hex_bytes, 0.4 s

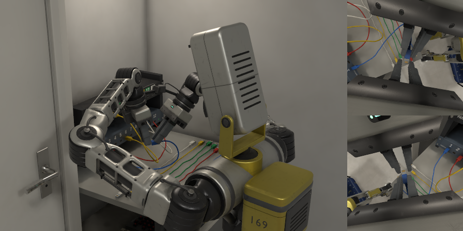R -48 627 1401, -59 76 -25, -40 0 92, 13. L -83 625 1388, 22 97 10, 39 0 -92, 18. Base. Camera 832, 0 37 93, 100 0 0

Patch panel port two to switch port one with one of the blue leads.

83785C7247AA7FE868FFF5817B98B88517FF6C0D51800800800
